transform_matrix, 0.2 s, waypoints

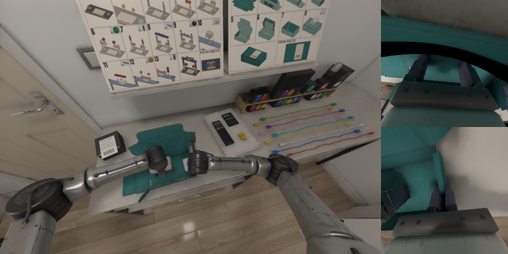R 456 -80 47, 38 2 -92, 4 -100 0, 8. L 457 67 15, 0 0 -100, 2 -100 0, 70. Base. Head -14 54. Camera 231 -17 670, 57 -14 -81, -24 -97 0
right matrix: 0.923 0.035 0.384 0.456 0.031 -0.999 0.017 -0.080 0.384 -0.004 -0.923 0.047; gripper: 0.008
left matrix: 1.000 0.016 -0.001 0.457 0.016 -1.000 0.000 0.067 -0.001 0.000 -1.000 0.015; gripper: 0.070
base: 0.000 0.000 0.000
head: -0.243 0.944

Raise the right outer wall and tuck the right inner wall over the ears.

right matrix: 0.921 0.034 0.388 0.455 0.032 -0.999 0.012 -0.083 0.388 0.001 -0.922 0.046
left matrix: 1.000 0.017 0.001 0.457 0.017 -1.000 -0.001 0.067 0.001 0.001 -1.000 0.003
